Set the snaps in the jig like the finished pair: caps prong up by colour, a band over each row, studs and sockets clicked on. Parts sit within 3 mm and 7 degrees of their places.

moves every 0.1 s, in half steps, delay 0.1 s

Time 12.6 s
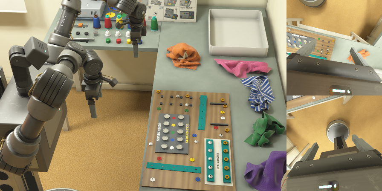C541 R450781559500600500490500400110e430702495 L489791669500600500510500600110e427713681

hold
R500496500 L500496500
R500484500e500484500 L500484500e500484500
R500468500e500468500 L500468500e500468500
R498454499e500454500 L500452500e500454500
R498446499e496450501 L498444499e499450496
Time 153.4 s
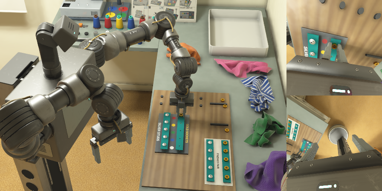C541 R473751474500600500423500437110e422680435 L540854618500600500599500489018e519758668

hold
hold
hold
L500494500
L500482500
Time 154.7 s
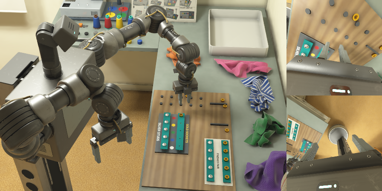C541 R474751474500600500423500437110e422680435 L545848636500600500596500526031e511755678

L522500575500462500500
L522504577502460500500
L518508571502460500500
L516512558500460498500
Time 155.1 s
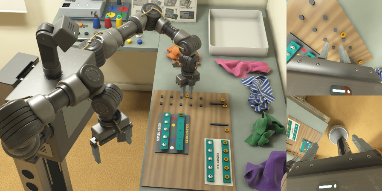C541 R473751474500600500423500437110e422680435 L550848651499600500586501551031e505755683

L513514540500462498500
L507516524500462500500
L504512510500470500500
L502506502500482500500
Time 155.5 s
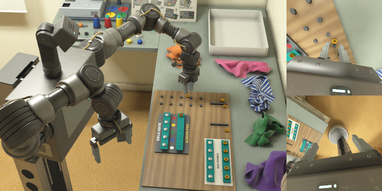C541 R473751474500600500423500437110e422680435 L552851659500600500569501572031e503756685

hold
hold
hold
L498518500
L498534500
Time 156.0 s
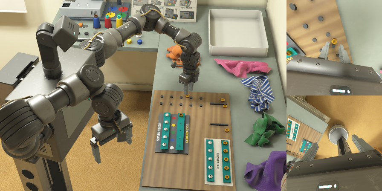C541 R473751474500600500423500437110e422680435 L552852659500600500566500576031e503757685

L498538500
L500530500
L500520500
L500512500
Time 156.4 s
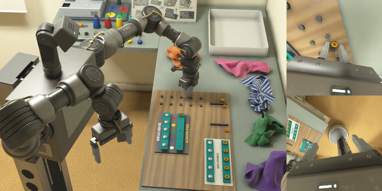C541 R474751474500600500423500437110e422680435 L552858659500600500566500575031e505759683

hold
L500502500
hold
L498500500500500500484
hold
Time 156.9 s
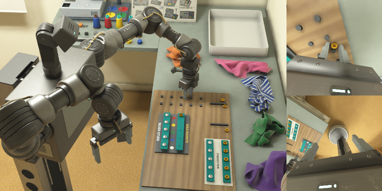C541 R474751474500600500423500437110e422680435 L552860659500600500566500575031e505760683

hold
hold
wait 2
L500482500
L500464498
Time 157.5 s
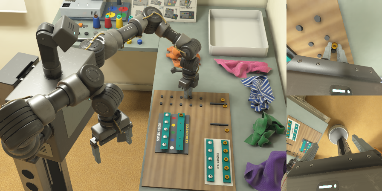C541 R474751474500600500423500437110e422680435 L552860659500600500566500575019e505760683

L498442486e492476508
L493434468e500472504
L488440440
L480460415
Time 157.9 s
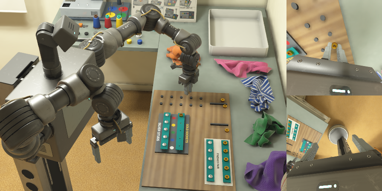C541 R473751474500600500423500437110e422680435 L551850656500600499566500575019e503756684

L479480397
L477494393
L477500393
L477500393
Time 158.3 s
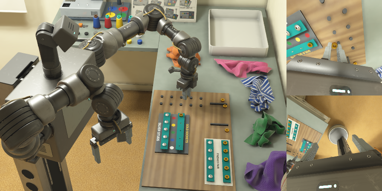C541 R473751474500600500423500437110e422680435 L547845638500600500566500575019e509754679

L477500391e556496440
Re502498498 L477502395500502500500e556484432
L481504407e550484433
L482506423e540494443
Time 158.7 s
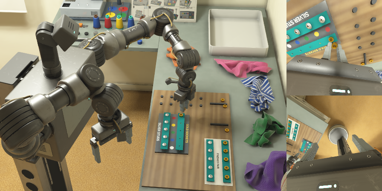C541 R473751474500600500423500437110e422679435 L543845617500600500566500575019e520753668

L487508448
L493508470
L496506488
hold
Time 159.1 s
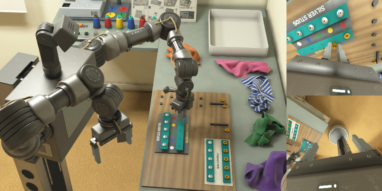C541 R473751474500600500423500437110e422680435 L540846605500600500566500575019e526753659

hold
L500500500
hold
L498510502
L496526504
